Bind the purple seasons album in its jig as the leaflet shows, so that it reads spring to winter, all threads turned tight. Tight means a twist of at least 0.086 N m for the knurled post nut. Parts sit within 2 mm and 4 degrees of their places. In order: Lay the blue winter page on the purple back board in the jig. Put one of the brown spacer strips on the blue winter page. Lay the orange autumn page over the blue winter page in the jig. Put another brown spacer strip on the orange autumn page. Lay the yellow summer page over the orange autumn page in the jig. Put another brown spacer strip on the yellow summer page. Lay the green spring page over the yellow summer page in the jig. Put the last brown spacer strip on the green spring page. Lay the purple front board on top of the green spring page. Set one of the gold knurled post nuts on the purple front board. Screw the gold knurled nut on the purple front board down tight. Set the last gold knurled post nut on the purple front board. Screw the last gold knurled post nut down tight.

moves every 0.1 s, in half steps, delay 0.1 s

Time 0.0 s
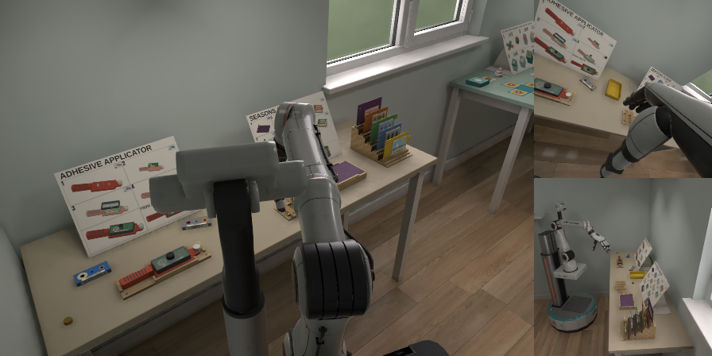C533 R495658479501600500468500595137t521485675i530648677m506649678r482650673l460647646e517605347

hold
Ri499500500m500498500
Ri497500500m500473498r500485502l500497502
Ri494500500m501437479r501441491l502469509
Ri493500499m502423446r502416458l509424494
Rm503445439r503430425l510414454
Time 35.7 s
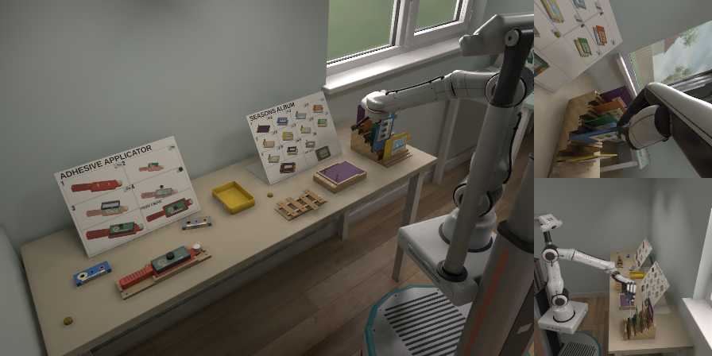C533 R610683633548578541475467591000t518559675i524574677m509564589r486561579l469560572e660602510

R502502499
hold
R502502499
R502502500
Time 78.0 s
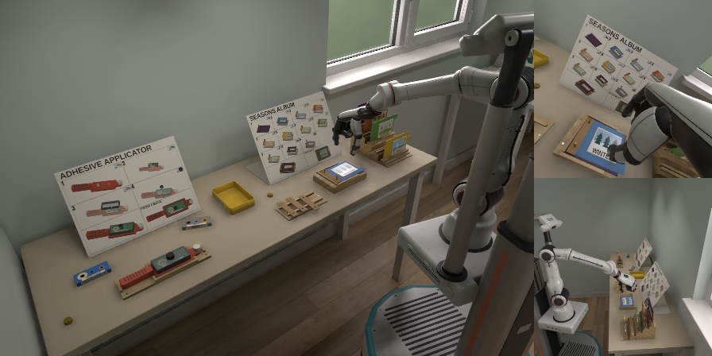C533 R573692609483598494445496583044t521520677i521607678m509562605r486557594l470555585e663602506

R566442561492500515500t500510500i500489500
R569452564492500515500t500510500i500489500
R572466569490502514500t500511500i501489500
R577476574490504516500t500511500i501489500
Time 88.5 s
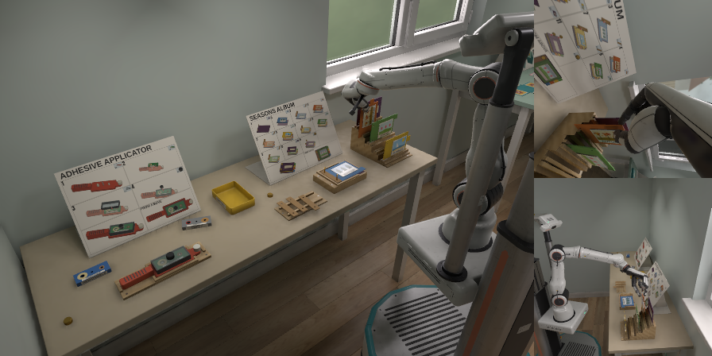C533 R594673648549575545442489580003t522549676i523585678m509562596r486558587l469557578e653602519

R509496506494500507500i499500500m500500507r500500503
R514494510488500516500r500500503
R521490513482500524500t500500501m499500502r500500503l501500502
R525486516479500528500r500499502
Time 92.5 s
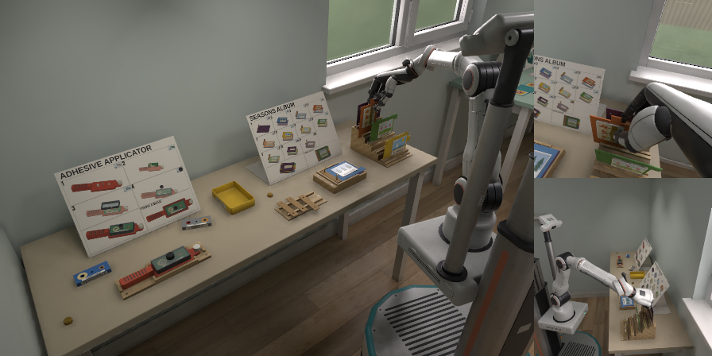C533 R610676659459589480449496586004t522549677i522585678m509562606r486557594l470555585e660608543

Ri501496500
Rt500506500i501494500
Rt500505500i501494500
Rt500505500i500495500
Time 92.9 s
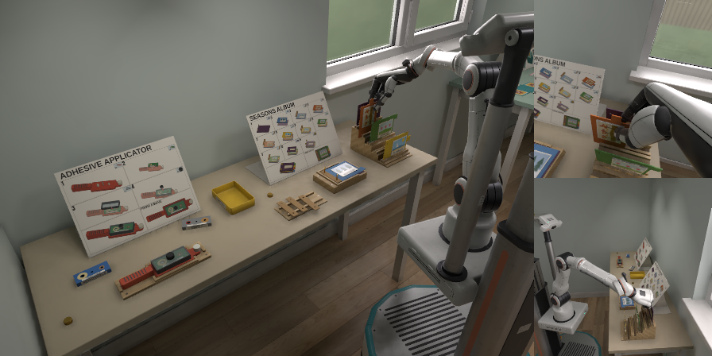C533 R610676659459589480449496586000t522555677i523579679m509562606r486557594l470555585e660608543

Rt501507497i501492497m500500499r500500499
Rt502522491i503478490m500500496r500501496l500501497
Rt504536483i507465482m500499495r500500496l501500496
Rt505539481i508463480m500500495r500500496l501501496
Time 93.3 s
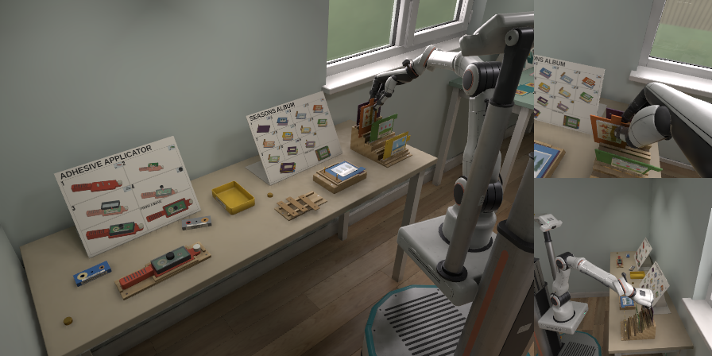C533 R610676659459589480449496586000t522557676i523577678m509562602r486557591l470556582e660608543

R500496498i508463481m500500495r500500496l501501496
R499486496m500500496r500500496
R494476492m500500496r500501496l500501497
R478470480m500500496r500501496l500501497
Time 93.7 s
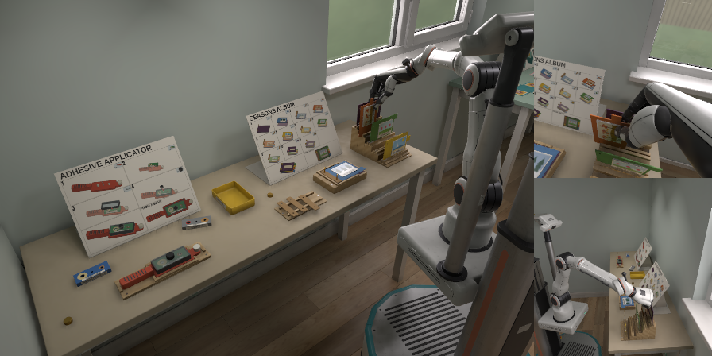C533 R610673659459589480449496586000t522558676i523577678m509562597r486557586l470557578e659608542

R460472468
R443478455500500500500m500500496r499501496l500501497
R436486448496502501500m500500496l500501497
R445492448491508502500
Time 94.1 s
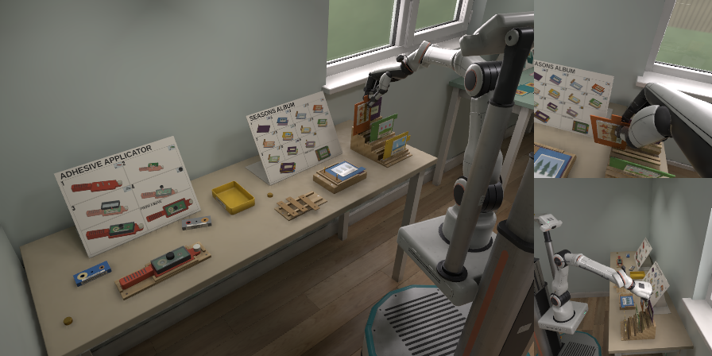C533 R598669650459589480450497586000t522558676i523577678m509562592r486558581l469558574e657605535

R462498454485514503500m500501497r500502498l500501498
R481504460478518505500
R492510463472522506500
R498510467470522505500
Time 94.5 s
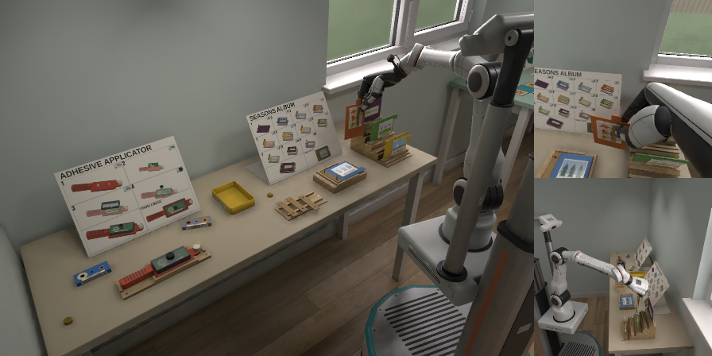C533 R592670641453584472462509592000t522558676i523577678m509563589r486560580l469559572e657603528

R500510467470522503500
R500510465470524503500
R500510465470524503500
R498510465470522503500
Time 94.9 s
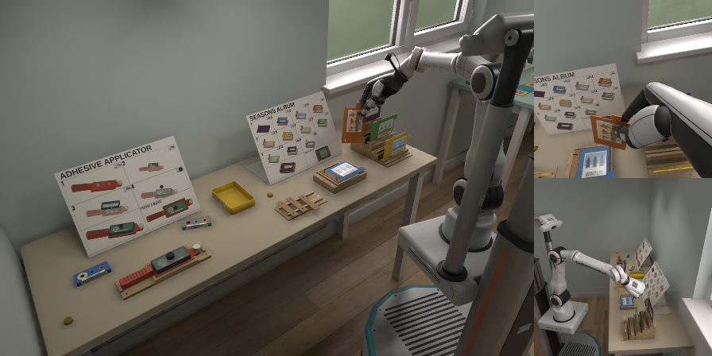C533 R591672633444575464479529593000t522558676i523577678m509563589r486560580l469559572e658603524

R498510465470522503500
R498512465470522503500
R498512465470524505500
R498512465472524506500
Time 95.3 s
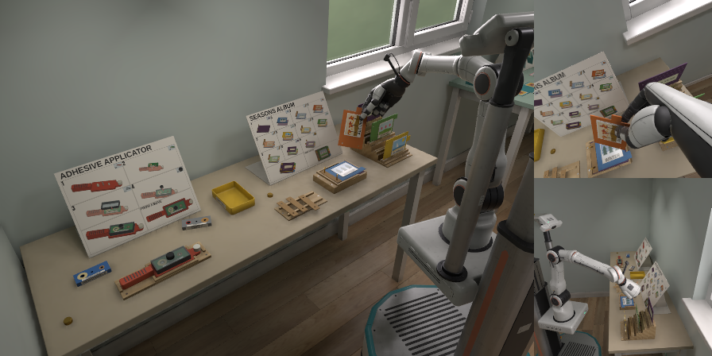C533 R590674625434564460495549587000t522558676i523577678m509563589r486560580l469559572e658602521

R499512463470522503500
R499512463470522503500
R500514465470522503500
R503520470470522503500
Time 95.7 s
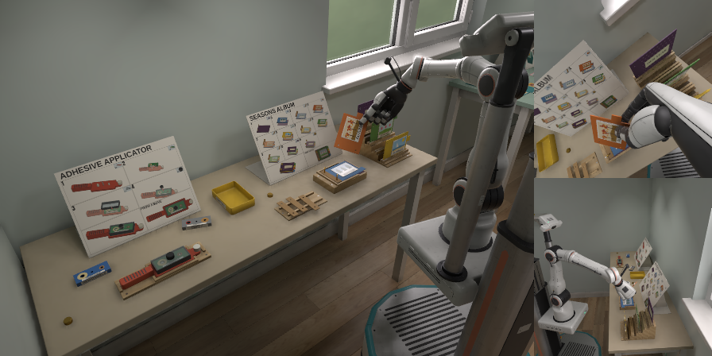C533 R589677617424552460508567574000t522558676i523577678m509563589r486560580l469559572e659602517

R506528475470522503500
R510540482470522505500
R513548489472522506500
R516554492472522504500
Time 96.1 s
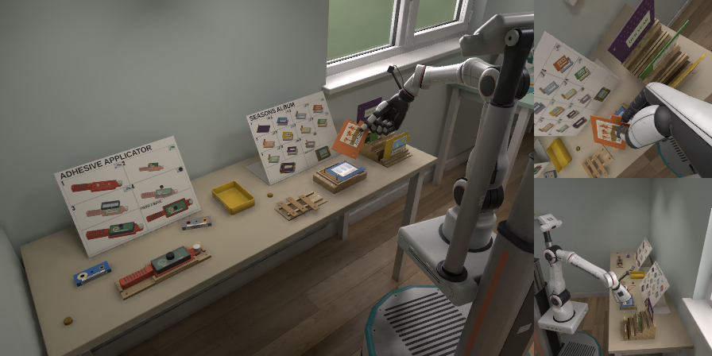C533 R590685614416541464516582555000t522558676i523577678m509563589r486560580l469559572e659602517

R516554492470524503500
R515554489470524503500
R514552491470524503500
R516552492470524503500
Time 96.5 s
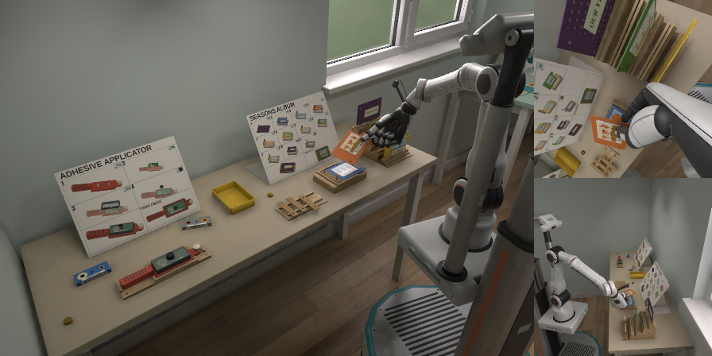C533 R593696612409531473522592532000t522558676i523577678m509563589r486560580l469559572e659602522

R515552489472522504500
R513548489474520504500
R510540492479518503500
R508528494485514501500
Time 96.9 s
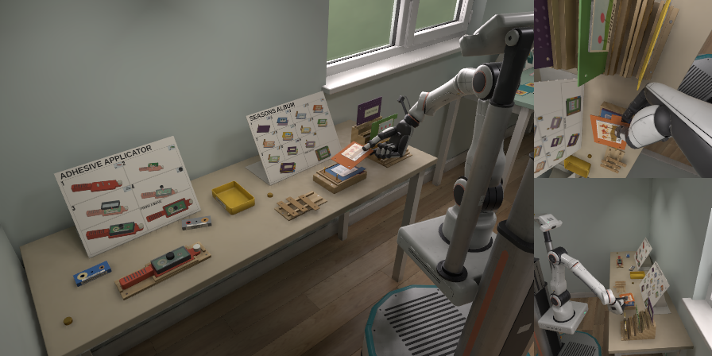C533 R595706611404523483522597509000t522558676i523577678m509563589r486560580l469559572e659603527

R505516495490508500500
R503506497
R502502499498502500500
Rt505537482i508462480m500501499r499501499
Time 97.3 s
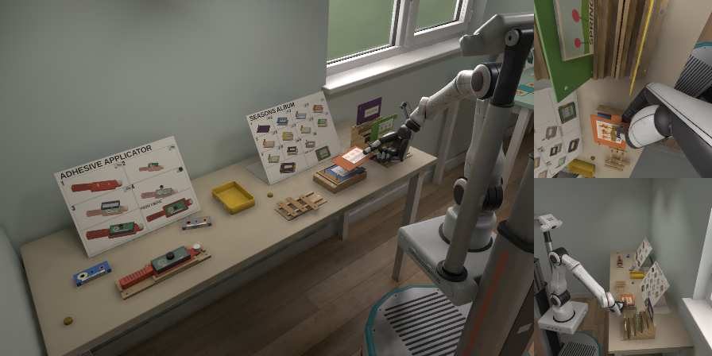C533 R596709610404522486522597504000t522558676i523577678m509563589r486560580l469559572e659603528

hold
R500498500
hold
hold
hold
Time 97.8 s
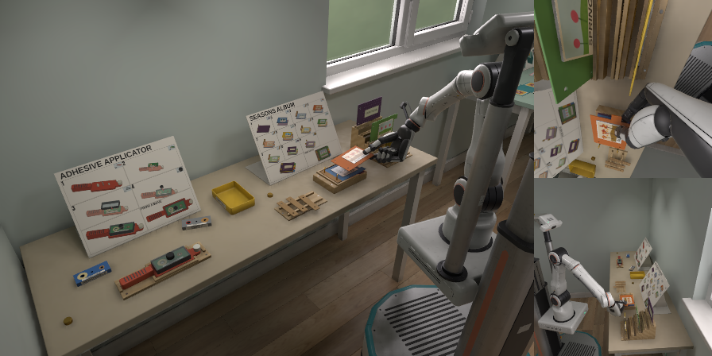C533 R596709610404522486522597504000t522558676i523577678m509564589r485561579l469560572e659603528

hold
R502500500
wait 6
R488498491500500502500
R476498482
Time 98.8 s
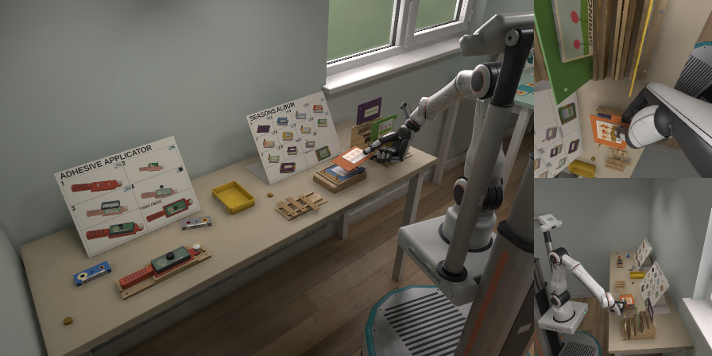C533 R596709611404522486522597504000t522558676i523577678m509564589r485561579l469560572e659603528

R467498476500502502500
R465498475
R467500476
R474500479500500502500
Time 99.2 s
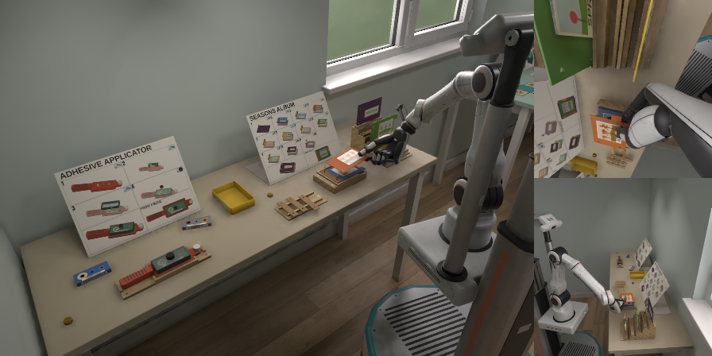C533 R588709606403521487521598503000t522558676i523577678m509564589r485561579l469560572e658603525

R481502485
R490506491
R495506495
R499504498
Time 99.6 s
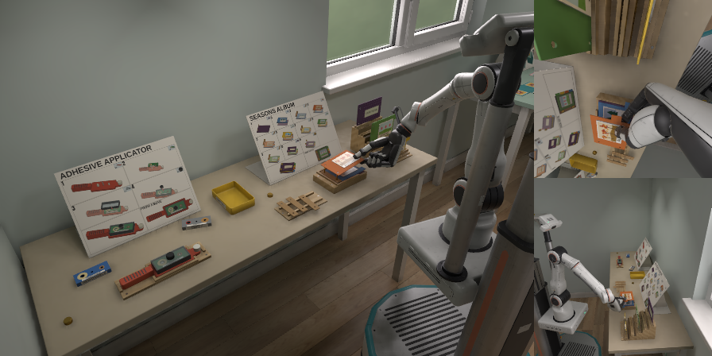C533 R584710603403520487520598503000t522558676i523577678m509564589r485561579l469560572e657603524

R500504498
R502504499
R502504500
R502504500
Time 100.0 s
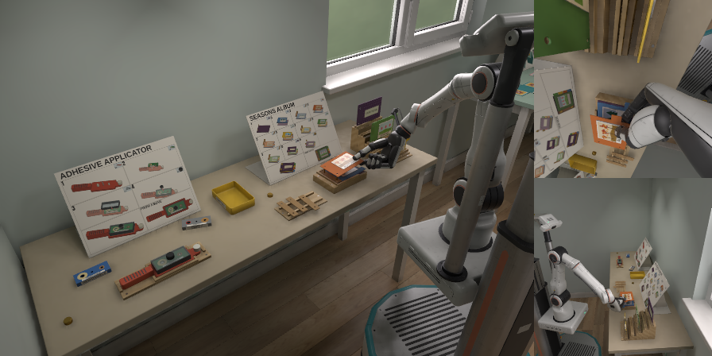C533 R584711603403520487520598503000t522558676i523577678m509564589r485561579l469560572e657603525

R500506500
R500506498
R500504498
R502504499
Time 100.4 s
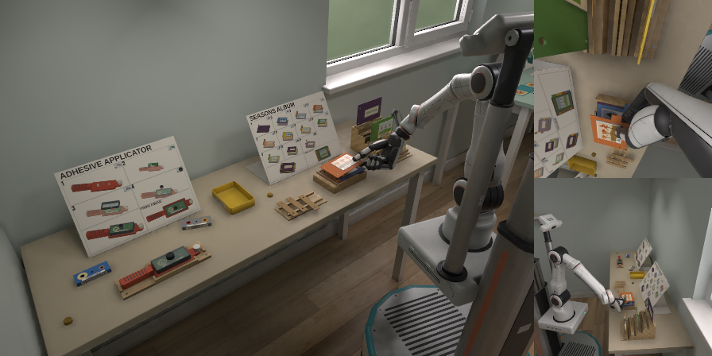C533 R584713603403520487520598503000t522558676i523577678m509564589r485561579l469560572e657603526

R502502499500500498500
hold
R500498500
hold
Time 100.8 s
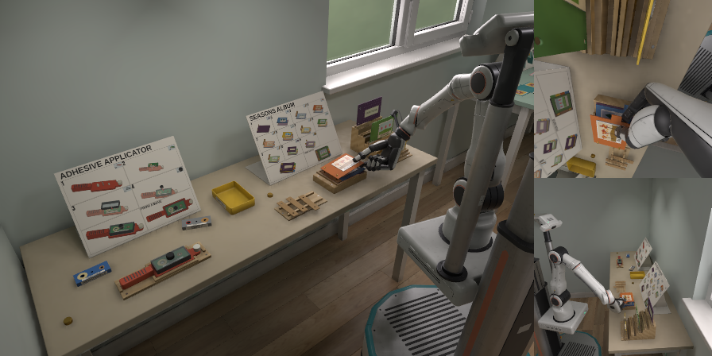C533 R584713603403521487521598503000t522558676i523577678m509564589r485561579l469560572e657603526

hold
hold
R497496495507502489500
R496494493513502480500t503529488i505471486
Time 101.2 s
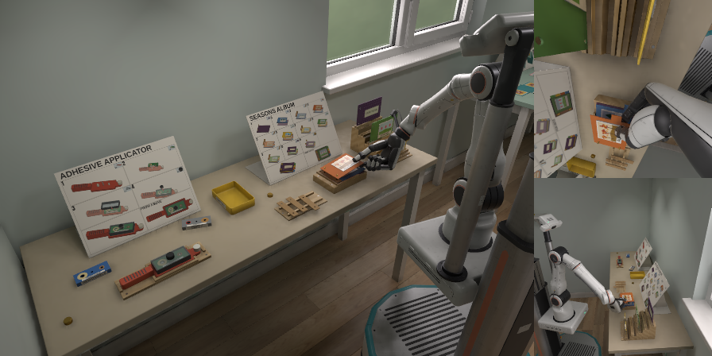C533 R584713603404524487524597504000t522558676i523577678m509564589r485561579l469560572e657603524

R496494493512500486500t501510497i502490497
Rt500499500i499500500
Ri499501500
Rt500498499i499501499
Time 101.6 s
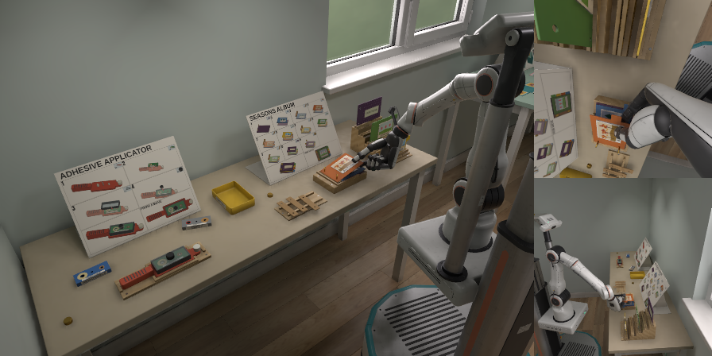C533 R584713602405531489530595509000t522555676i523579678m509564588r485561579l469560572e658602520

R500498500t500498499i500502499
Rt500496500i499503500
Ri499504500
R504498499t500498500i499502500
